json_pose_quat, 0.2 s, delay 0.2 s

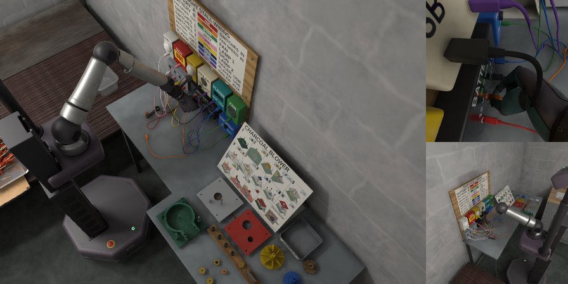R 684 -42 52, 61 19 -77, -13 -93 -34, 0, tips 15 36 124, 16 57 125, 7 45 62, -10 43 56, -22 42 51. Base. Camera 30 -981 1634, 32 39 -87, 79 -62 1
{"arm": {"position": [0.684, -0.042, 0.052], "rotation": [0.143, -0.933, 0.118, -0.310], "gripper": 0.000, "thumb": [0.015, 0.036, 0.124], "index": [0.016, 0.057, 0.125], "middle": [0.007, 0.045, 0.062], "ring": [-0.010, 0.043, 0.056], "little": [-0.022, 0.042, 0.051]}, "base": [0.000, 0.000, 0.000]}

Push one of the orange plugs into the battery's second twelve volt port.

{"arm": {"position": [0.685, -0.043, 0.053], "rotation": [0.146, -0.932, 0.114, -0.312], "thumb": [0.015, 0.037, 0.124], "index": [0.016, 0.056, 0.125], "middle": [0.007, 0.045, 0.063], "ring": [-0.011, 0.043, 0.056], "little": [-0.021, 0.041, 0.051]}}
